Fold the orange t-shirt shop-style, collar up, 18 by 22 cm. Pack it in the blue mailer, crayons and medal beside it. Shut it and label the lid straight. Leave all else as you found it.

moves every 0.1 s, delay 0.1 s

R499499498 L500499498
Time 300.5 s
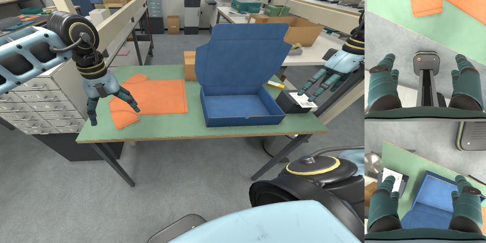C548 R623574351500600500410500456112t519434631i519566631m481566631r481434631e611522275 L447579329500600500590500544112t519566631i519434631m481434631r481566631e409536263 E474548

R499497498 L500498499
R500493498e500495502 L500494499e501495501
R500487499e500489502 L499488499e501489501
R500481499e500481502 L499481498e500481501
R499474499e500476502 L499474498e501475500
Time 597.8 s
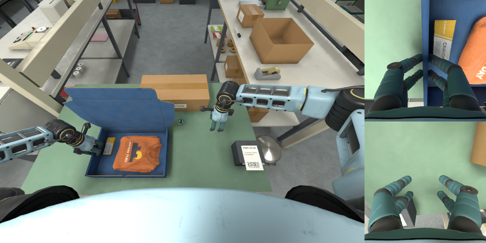C560 R541650334501600500511500599052t519466631i519534631m481534631r481466631e599566294 L392664301500600501600500499004t519510631i519490631m481490631r481511630e375559245 E500560

R468509528501494501500 L472499498
R464510524501493500500 L474499498500499500500
R461510521501494500500 L477500499
R459510518501495500500 L481500499
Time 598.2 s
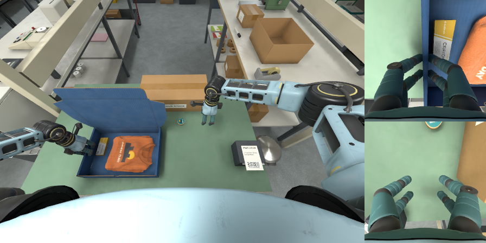C560 R532653342500600500505500600052t519466631i519534631m481534631r481466631e589568298 L385664301500600500600500500004t519510631i519490631m481490631r481511630e375558244 E500560

R460510514501496500500 L485499499
R462509509 L490499499
R463509505
R465509503
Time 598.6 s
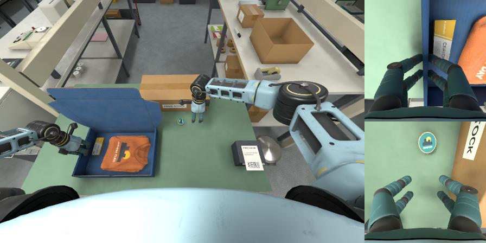C560 R519656347501600500500500600052t519466631i519534631m481534631r481466631e575572302 L380664301500600500600500500004t519510631i519490631m481490631r481511630e375558244 E500560

R467509502
R468508501
R469508501
R469508500
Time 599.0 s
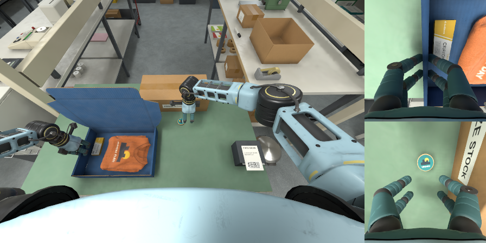C560 R508659348501600500500500600052t519466631i519534631m481534631r481466631e564575303 L380664301500600500600500500004t519510631i519490631m481490631r481511630e375558243 E500560

R472507500 Lm500513494
R480505499
hold
hold
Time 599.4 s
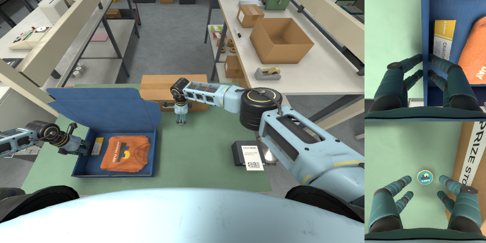C560 R500662348501600500500500600052t519466631i519534631m481534631r481466631e553577301 L380664301500600500600500500004t519510631i519490631m481490631r481511630e375558244 E500560

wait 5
L501499498
hold
hold
R502503499t500504500i500496500m500496500r500504500
R502507499500499501500t500506499i500490498m500490498r500510498
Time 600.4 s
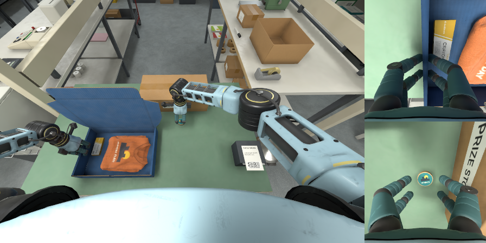C560 R499662348501600500500500600052t519466631i519534631m481534631r481466631e552577301 L380664300500600500600500500004t519510631i519490631m481490631r481511630e375558243 E500560

R503511499t500503500i500496500m500496500r500504500
R503513499t500508499i500487498m500487498r500512498
R503514499t500499501i500502501m500502501r500498501
R503515499
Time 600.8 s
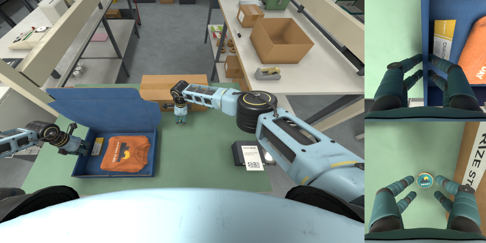C560 R500666348500600500499500600035t519473630i519524630m481524630r481475630e551579300 L380664300500600500600500500004t519510631i519490631m481490631r481511630e375557243 E500560

R503515499
R502515499t500499500
R502514499
R502512499500500500500
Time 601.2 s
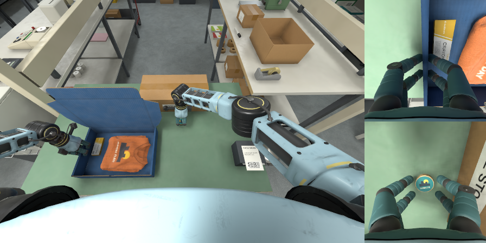C560 R500671349500600500499500600043t519470631i519530631m481529632r481471631e548581298 L380664300500600500600500500004t519510631i519490631m481490631r481511630e375557243 E500560

R501508498
hold
Lt500490496m500513495r500486493
hold
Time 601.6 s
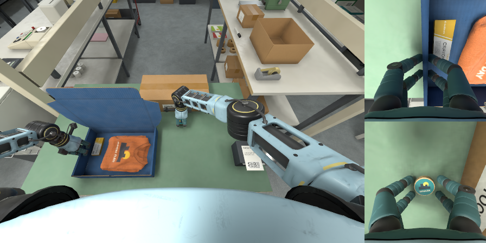C560 R500673349500600500499500600043t519470631i519530631m481530632r481470631e545583297 L380664300500600500600500500004t519510631i519490631m481490631r481511630e375557243 E500560

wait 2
R501500498
R501501498
hold
R501501499
R502501499
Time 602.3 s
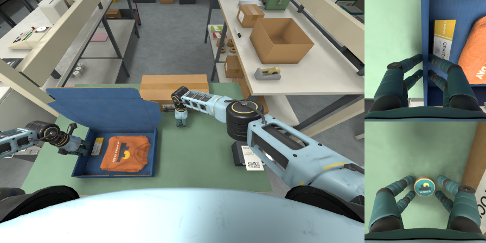C560 R500674349500600500499500600043t519470631i519530631m481530632r481470631e545583297 L380664300500600500600500500004t519510631i519490631m481490631r481511630e375558243 E500560

Rt500512500i500488500m500488500r500512500
Rm500488500
Rt500512500i500487500m500487500r500512500
Rt500505500i500494500m500487499r500506500
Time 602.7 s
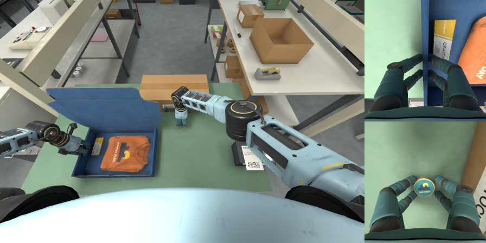C560 R500674349500600501499499600025t519480631i519522632m481526632r481479631e544583297 L380664301500600500600500500004t519510631i519490631m481490631r481511630e375558244 E500560

R501500496t500499500i500499500m500492499r500500499
Ri500500499m500491499
Rt500504499i500492498m500492498r500507498
Rt500511497i500484495m500485495r500515496
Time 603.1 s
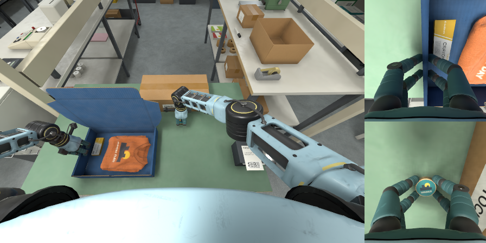C560 R500674349500600501499499600025t519480631i519521632m481523632r481479631e545583297 L380664300500600500600500500004t519510631i519490631m481490631r481511630e375558243 E500560

R502500497t500515495i500478492m500479492r500522492
Rt500514495i500478491m500478491r500523491
Rm500478491
R502500498t499510496r500521491
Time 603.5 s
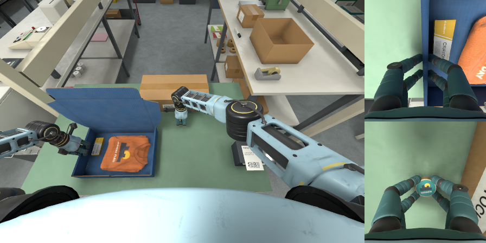C560 R500674349500600500499500600015t519486630i519517631m481521632r481481631e545583297 L380664300500600500600500500004t519510631i519490631m481490631r481511630e375558243 E500560

hold
hold
hold
R501501498
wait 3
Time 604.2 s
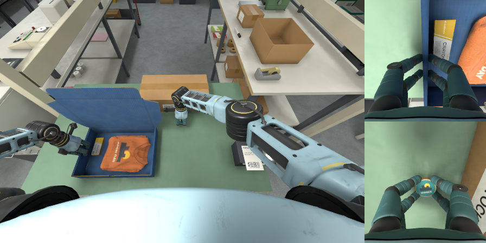C560 R500674349500600500499500600015t519486630i519517631m481521631r481481631e544583297 L380664301500600500600500500004t519510631i519490631m481490631r481511630e375558244 E500560

hold
R501496498
R502494498
R502490498
R503488499
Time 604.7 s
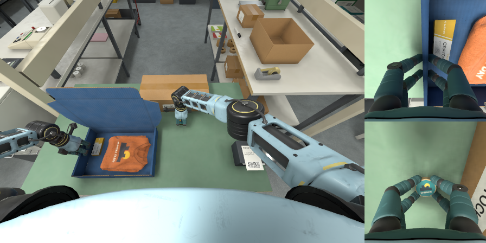C560 R501673349500600500499500600015t519486630i519517631m481521631r481481631e545583297 L380664300500600500600500500004t519510631i519490631m481490631r481511630e375558243 E500560

R506488498
R513489497
R522491496
R530493495
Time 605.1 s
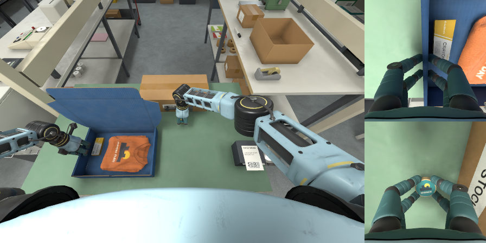C560 R504669348500600500499500600015t519486630i519517631m481521631r481481631e553581300 L380664300500600500600500500004t519510631i519490631m481490631r481511630e375557243 E500560

R538494495
R541495494
R532495495
hold
